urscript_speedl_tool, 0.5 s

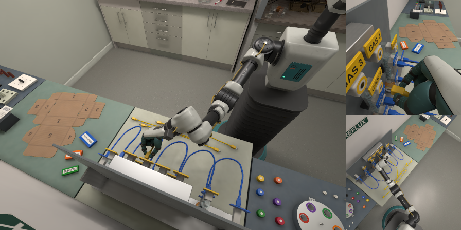R -118 587 227, -27 82 -50, -89 -1 46, 4, tips 18 34 124, 16 60 125, 7 46 62, -10 43 56, -22 42 51. Base. Camera 1679, -3 82 57, 100 4 0

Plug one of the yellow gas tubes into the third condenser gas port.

speedl(in_tool([-0.001, 0.000, -0.003, 0.00, 0.00, 0.00]), a=5)
rq_move(255)
set_thumb([0.000, 0.000, 0.000])
set_index([0.000, 0.000, 0.000])
set_middle([0.000, -0.002, 0.002])
set_ring([0.000, 0.000, 0.000])
set_little([0.000, 0.000, 0.000])
set_base([0.000, 0.000, 0.000])
